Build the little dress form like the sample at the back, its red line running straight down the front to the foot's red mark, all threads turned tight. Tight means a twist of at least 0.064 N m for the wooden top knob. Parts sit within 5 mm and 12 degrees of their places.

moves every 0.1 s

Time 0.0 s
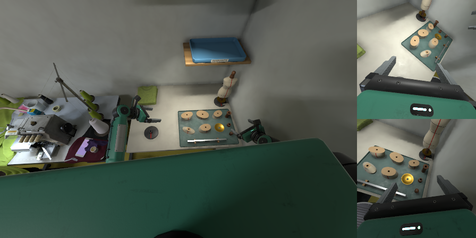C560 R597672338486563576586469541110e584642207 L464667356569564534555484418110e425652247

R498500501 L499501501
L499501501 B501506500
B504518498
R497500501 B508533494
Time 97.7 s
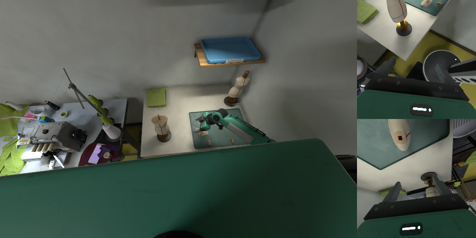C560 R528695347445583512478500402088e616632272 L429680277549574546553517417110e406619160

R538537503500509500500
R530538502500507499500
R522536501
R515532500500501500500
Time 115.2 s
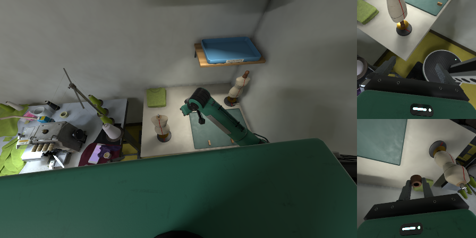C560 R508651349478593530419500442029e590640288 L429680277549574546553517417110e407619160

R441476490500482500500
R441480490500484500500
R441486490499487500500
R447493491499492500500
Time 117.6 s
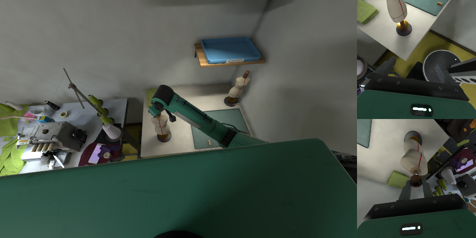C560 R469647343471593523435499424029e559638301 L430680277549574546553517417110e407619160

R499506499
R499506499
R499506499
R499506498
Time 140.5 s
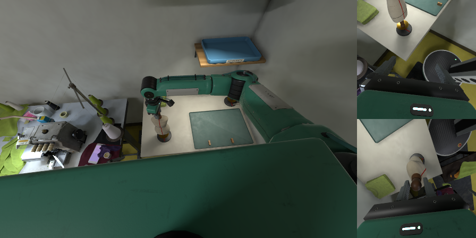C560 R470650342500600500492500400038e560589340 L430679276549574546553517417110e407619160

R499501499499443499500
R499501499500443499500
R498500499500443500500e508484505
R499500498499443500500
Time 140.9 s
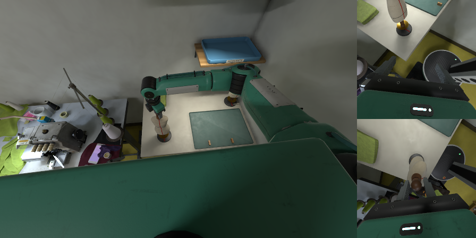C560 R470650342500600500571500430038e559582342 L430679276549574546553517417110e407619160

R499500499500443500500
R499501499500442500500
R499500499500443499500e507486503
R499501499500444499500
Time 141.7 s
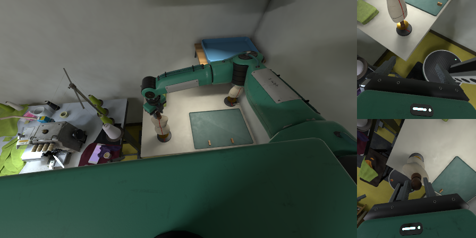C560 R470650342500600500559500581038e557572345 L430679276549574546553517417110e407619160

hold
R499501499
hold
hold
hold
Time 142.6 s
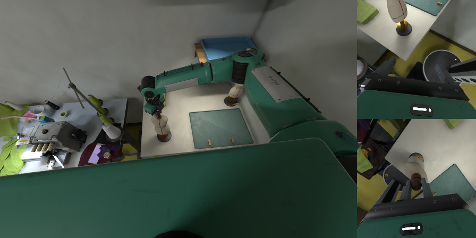C560 R470650342500600500550500586027e557571345 L430679276549574546553517417110e407619160

R499500499500500500494
hold
R499501499501512500500
R499501499501533500500
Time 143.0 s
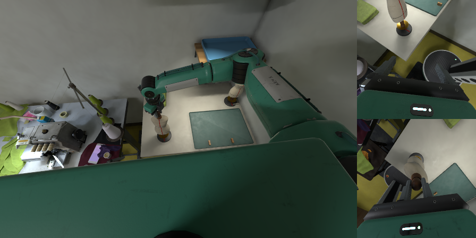C560 R470650342500600500557500582027e557572345 L430679276549574546553517417110e407619160

R499501499501547500500
R499501499501552500500
R499501499501553500500
R499500499501553500500e511507498
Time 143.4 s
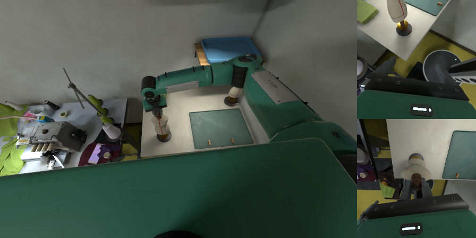C560 R470650342500600500595500531027e558576344 L430679276549574546553517417110e407619160

R499500499500553500500
R499501499500552500500
R499501499501553500500
R499501499501552500500
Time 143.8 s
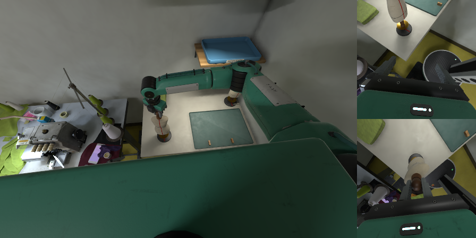C560 R470650342500600500582500443027e559581343 L430680276549574546553517417110e407619160

R499500499501552501500e511510497
R498501499501553501500
R498501499501552500500
R499501499501553500500
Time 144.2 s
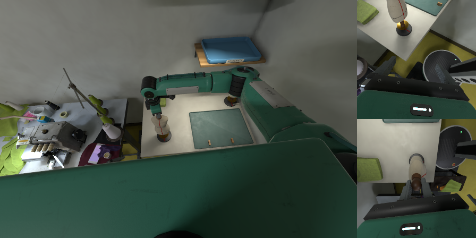C560 R470650342500600500517500401027e559587341 L430679276549574546553517417110e407619160

R499501499501553500500e511512495
R499501499501552500500
R499501499501551500500
R499501499501553501500
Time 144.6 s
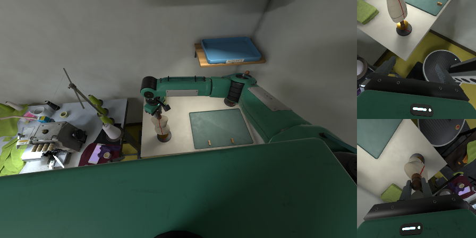C560 R470651342500600500440500420027e560593338 L430680276549574546553517417110e407619160

R499501499501553501500e510515493
R499501499500552500500
R499501498500552500500
R499501498501552500500
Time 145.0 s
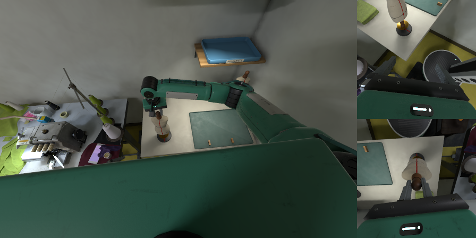C560 R470651342500600500403500478027e560601335 L430680276549574546553517417110e407619160

R499501499501552500500e507516491
R498501499501552500500
R498501499500553500500
R499501499501553500500e505519488
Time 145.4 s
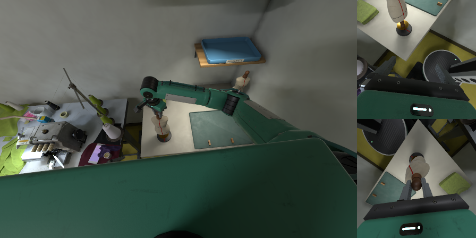C560 R470651342500600499423501563027e558609330 L430680276549574546553517417110e407619160

R499501499501540500500
R499501499501519500500
hold
hold
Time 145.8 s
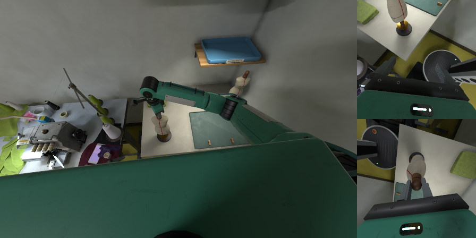C560 R470650342501600500451501587027e557612328 L430679276549574546553517417110e407619160

R498501499500500501511
hold
hold
hold
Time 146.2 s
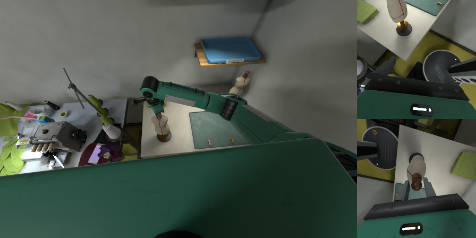C560 R470651342500600499451500587038e557612328 L430680276549574546553517417110e407619160

R499500499500495500500
R499500499500475499500
R499501499500455499500e514482512
R499501499500445500500
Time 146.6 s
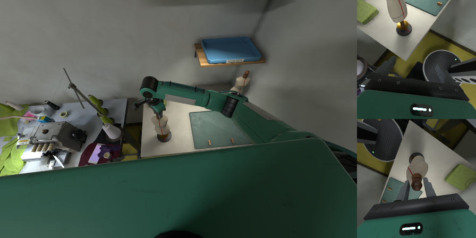C560 R470650342500600500430500571038e558608331 L430679276549574546553517417110e407619160

R499500499500443500500
R499500499499444500500
R499500499499443499500e512480510
R499501499500444499500
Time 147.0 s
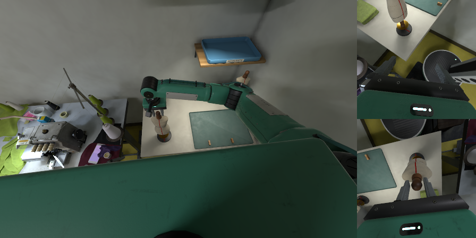C560 R470650342500600500402500481038e559600335 L430680276549574546553517417110e407619160

R499501499499444500500
R499501498499443500500e511482508
R499500499500443500500
R499500499500443499500
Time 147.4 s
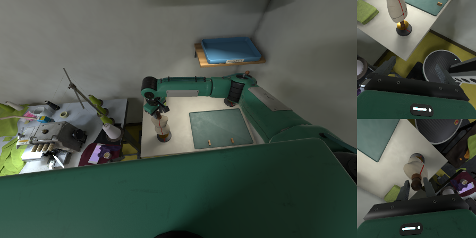C560 R470651342500600500451500413038e560592339 L430680276549574546553517417110e407619160

R499501499499444499500
R498501499499444500500e508484506
R498500499500443500500
R499500499500443499500
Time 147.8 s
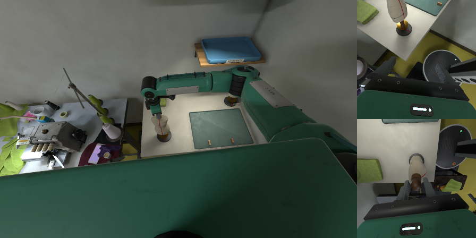C560 R470650342500600500535500406038e559585342 L430679276549574546553517417110e407619160

R499500499500443499500
R499501499499444500500e509485504
R499501499499443500500
R499500499500444500500
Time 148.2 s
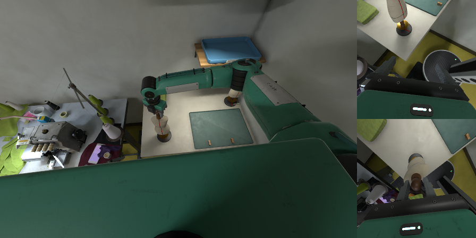C560 R470650342500600499590500457038e559579343 L430679276549574546553517417110e407619160

R499500499500443500500
R499500499500443500500
R499501499500443499500e506486503
R498501499500443499500
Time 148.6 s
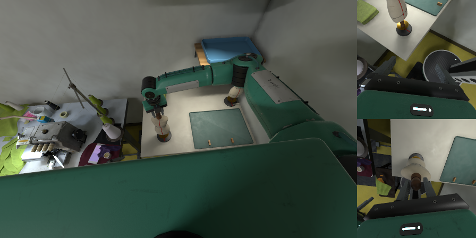C560 R470650342500600500586500551038e558574344 L430679276549574546553517417110e407619160

R498500499499447500500
R499501499499467500500
R500501499500489500500
R499500499
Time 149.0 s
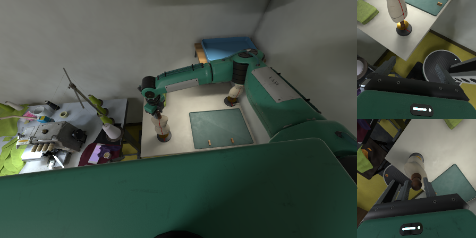C560 R470650342500600500550500587038e557572345 L430679276549574546553517417110e407619160

hold
hold
hold
R499501499500500500494
hold
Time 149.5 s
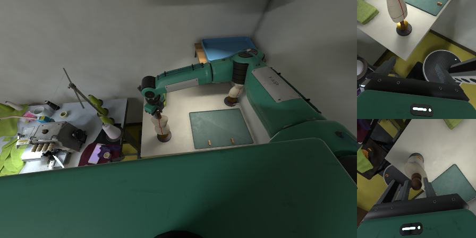C560 R470650342500600500550500586038e557572345 L430679276549574546553517417110e407619160

R499501499500500500494
hold
R499501499501500500494
hold
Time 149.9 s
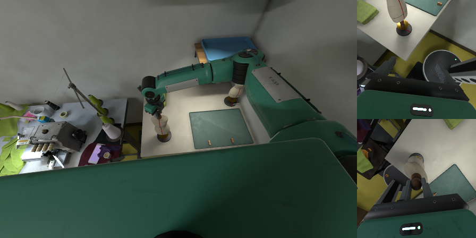C560 R470650342500600500550500586027e557572345 L430679276549574546553517417110e407619160

R499501499500512499500
R499501499500533500500
R499501499501547500500e511505499
R499501499501552500500
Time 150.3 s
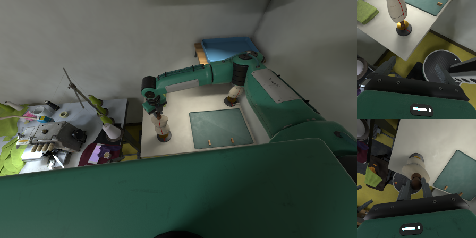C560 R470650342500600500582500558027e558574344 L430679276549574546553517417110e407619160

R499501499500553500500
R499501499500553500500
R499501499501552500500
R499501499501553500500e511507498
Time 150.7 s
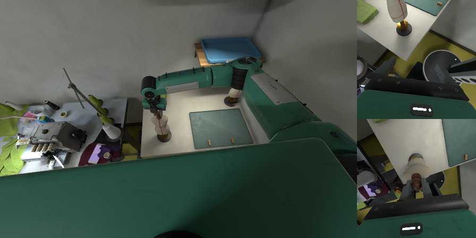C560 R470650342500600500598500481027e559579343 L430679276549574546553517417110e407619160

R499501499501553500500
R499501499501552500500
R499501499501553501500
R499501499501552501500
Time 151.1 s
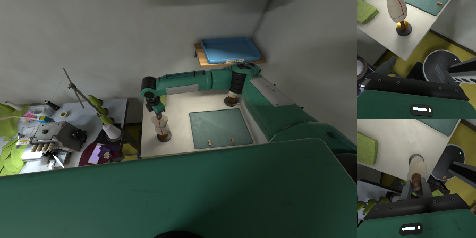C560 R470650342500600500562500421027e559583342 L430680276549574546553517417110e407619160

R498501499500552500500
R498501499500552500500e510511496
R499501499501553500500
R499501499501552500500
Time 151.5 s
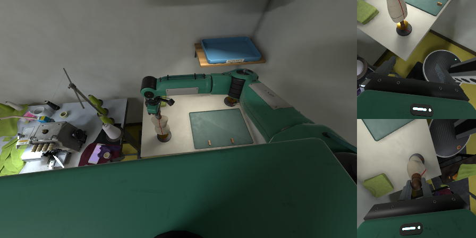C560 R470650342500600499476499403027e560589340 L430679276549574546553517417110e407619160

R499501499501552500500
R499501499501553500500
R499501499501553500500e510515493
R499501499501553500500
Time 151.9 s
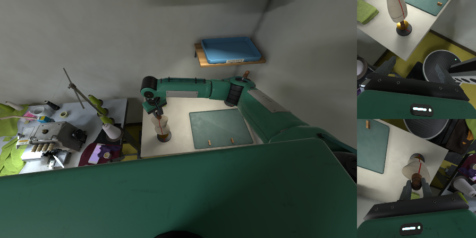C560 R470650342500600500414500450027e560596337 L430679276549574546553517417110e407619160

R499501498501553500500
R499501499501552500500e508516492
R499501499501552500500
R499501499501552500500
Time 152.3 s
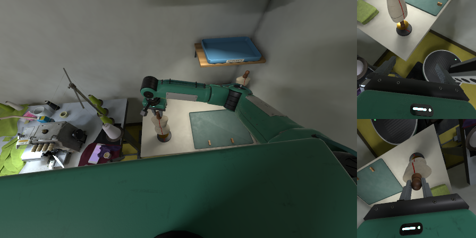C560 R470650342500600500402500518027e559603333 L430679276549574546553517417110e407619160

R498501499501552500500e506518489
R498501499501552500500
R498501498501540501500
R499501498500519501500
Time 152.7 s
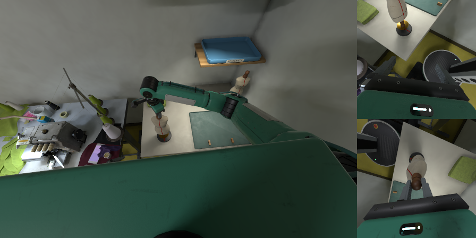C560 R470650342500600500447500585027e557611329 L430679276549574546553517417110e407619160

R499501499500505500500
hold
hold
R499501499500500500511
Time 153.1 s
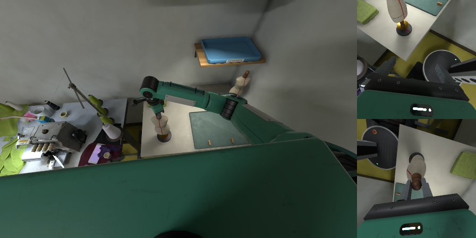C560 R470650342500600500451500587027e557612328 L430679276549574546553517417110e407619160

hold
hold
hold
R499501499500487500500
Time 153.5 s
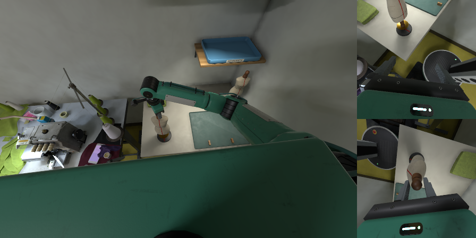C560 R470650342500600499448500586038e557612328 L430679276549574546553517417110e407619160

R499501499500463500500e513485510
R499501499500448500500
R499500499500444500500
R498500499500443500500e512479511
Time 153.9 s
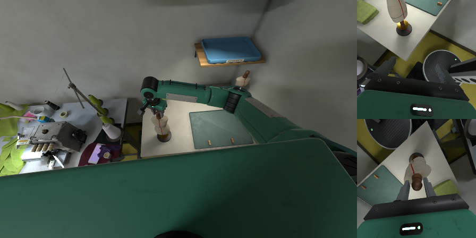C560 R470651342500600500403500525038e559605333 L430679276549574546553517417110e407619160

R498500499500443499500
R499501499499443499500
R499501499499444499500
R499500499499444500500e511481509
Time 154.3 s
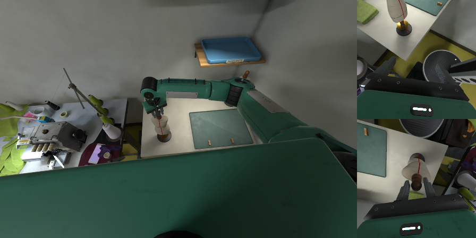C560 R470651342500600500413500451038e560597337 L430680276549574546553517417110e407619160

R499500499499443500500
R499500499500443500500
R499500499500443500500
R499501499500444499500e508483506
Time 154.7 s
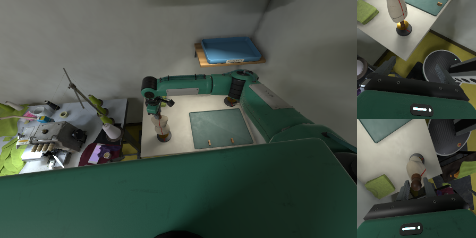C560 R470650342500600500481500402038e560589340 L430679276549574546553517417110e407619160

R499501499500443499500
R499500499499443499500
R499500499499444500500
R499501499500443500500e508486504
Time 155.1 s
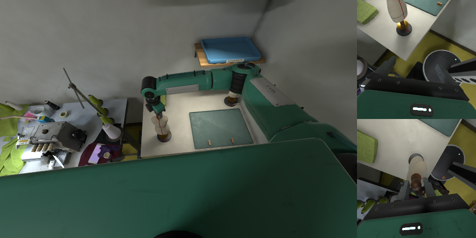C560 R470651342500600499564500423038e559583342 L430679276549574546553517417110e407619160

R499500499500443500500
R499500499499444499500
R498501499500444499500
R498501499500443500500e507486503
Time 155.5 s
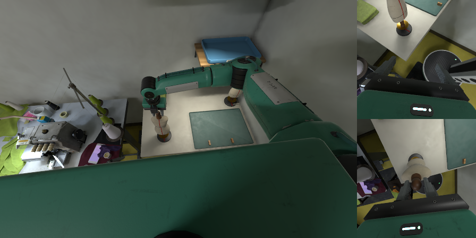C560 R470651342500600500600500498038e558577344 L430679276549574546553517417110e407619160

R499500499499443500500
R499500499499443500500
R499501499500443500500
R499501499500456500500
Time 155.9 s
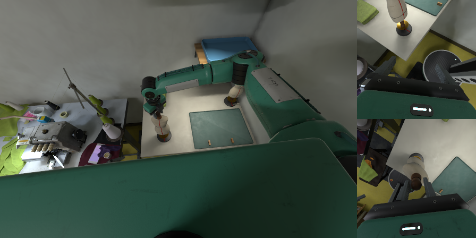C560 R470651342500600500559500581038e557573345 L430680276549574546553517417110e407619160

R499501499500479500500
hold
R499500499
hold
R498501499500500499494
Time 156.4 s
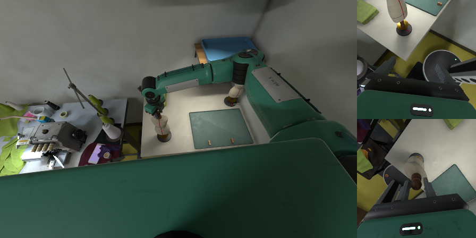C560 R470651342500600500550500586038e557572345 L430679276549574546553517417110e407619160

hold
R499501499500500500494
hold
R499500499500500500494
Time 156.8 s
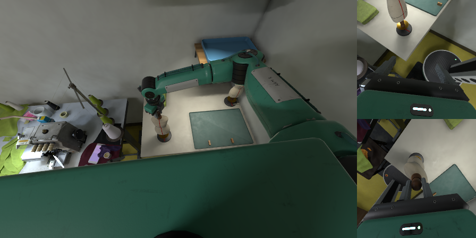C560 R470651342500600500550500587027e557572345 L430679276549574546553517417110e407619160

hold
R499500499500500500494
hold
R499500498501512500500e509499500
R499500498501534500500
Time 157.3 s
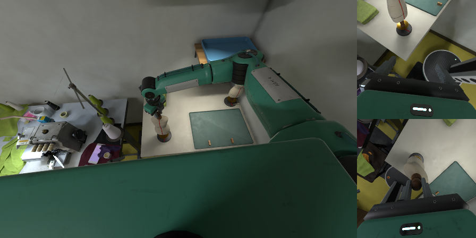C560 R470651342500600500556500583027e557572345 L430680276549574546553517417110e407619160

R499500499500548500500
R499501499500551500500e511507499
R499501499501553500500
R499501499501553500500
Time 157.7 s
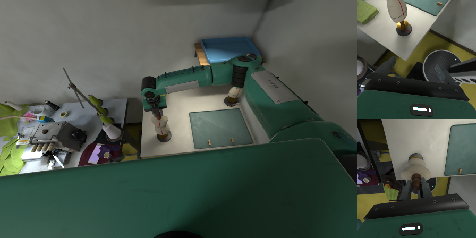C560 R470651342500600500599500510027e558575344 L430679276549574546553517417110e407619160

R499501499501552500500
R499501499501552500500
R499501499501553500500e511510497
R499501499501553500500
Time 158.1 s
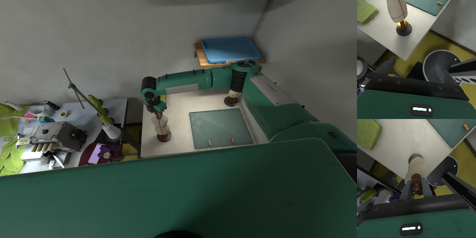C560 R470651342500600500576500435027e559581343 L430679276549574546553517417110e407619160

R498501499501552501500
R498501499501552501500e512510497
R499501499501553501500
R499501499501553500500
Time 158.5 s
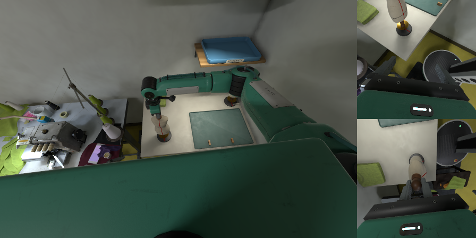C560 R470651341500600500506500400027e560586341 L430679276549574546553517417110e407619160

R499501499500552500500
R499501499501552500500
R499501499501552500500e510512495
R499501499501552500500
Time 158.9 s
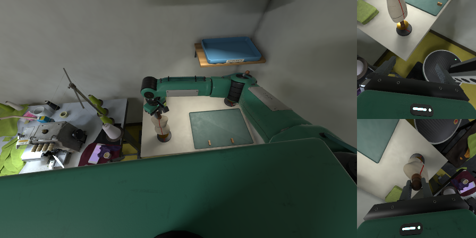C560 R470651342500600500432500426027e560592339 L430679276549574546553517417110e407619160

R499501499501552500500
R499501499501552500500
R499501499501553500500
R499501499501553500500e508515492
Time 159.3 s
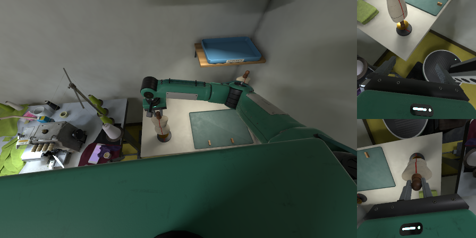C560 R470651342500600500400500498027e560600335 L430679276549574546553517417110e407619160

R499501499500552500500
R499501499500552500500
R498501499501552500500
R498501498501552500500e506517489
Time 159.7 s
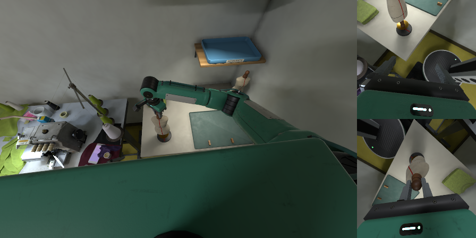C560 R470651342500600499423501563027e558608331 L430679276549574546553517417110e407619160

R499501498501540500500
R499501499501519500500
hold
hold
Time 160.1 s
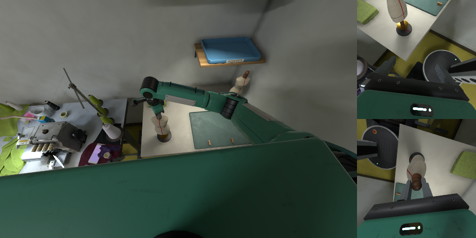C560 R470651342501600499451501587027e557611329 L430680276549574546553517417110e407619160

R499501500501499501511
hold
R499501499500500500500
hold
